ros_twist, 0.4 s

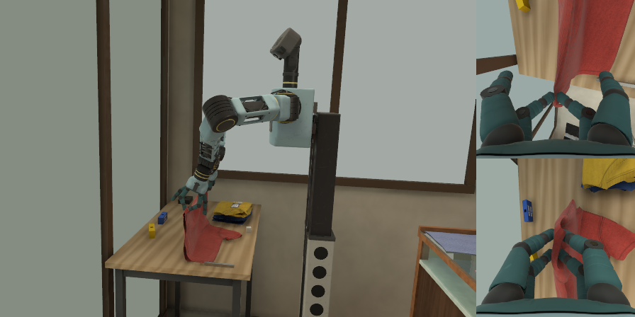R 433 -114 1027, 34 -41 -85, -92 2 -38, 0, tips 19 -6 132, 19 10 132, -19 8 132, -19 -8 132. L 434 169 1016, 37 -7 -92, -93 -3 -37, 112, tips 19 71 129, 19 -70 129, -19 -8 128, -19 8 128. Base. Camera 110 1561 1450, 9 -98 -16, -99 -10 4

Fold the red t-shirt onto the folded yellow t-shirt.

right_twist: {linear: {x: 0.001, y: -0.001, z: 0.001}, angular: {x: 0.00, y: 0.00, z: 0.00}}
right_gripper: {position: 0.000}
right_thumb: {thumb_x: 0.000, thumb_y: 0.000, thumb_z: 0.000}
right_index: {index_x: 0.000, index_y: 0.000, index_z: 0.000}
right_middle: {middle_x: 0.000, middle_y: 0.000, middle_z: 0.000}
right_ring: {ring_x: 0.000, ring_y: 0.000, ring_z: 0.000}
left_twist: {linear: {x: 0.000, y: 0.001, z: 0.002}, angular: {x: 0.00, y: 0.00, z: 0.00}}
left_gripper: {position: 0.112}
left_thumb: {thumb_x: 0.000, thumb_y: 0.000, thumb_z: 0.000}
left_index: {index_x: 0.000, index_y: 0.000, index_z: 0.000}
left_middle: {middle_x: 0.000, middle_y: 0.000, middle_z: 0.000}
left_ring: {ring_x: 0.000, ring_y: 0.000, ring_z: 0.000}
cmd_vel: {linear: {x: 0.000, y: 0.000}, angular: {z: 0.000}}
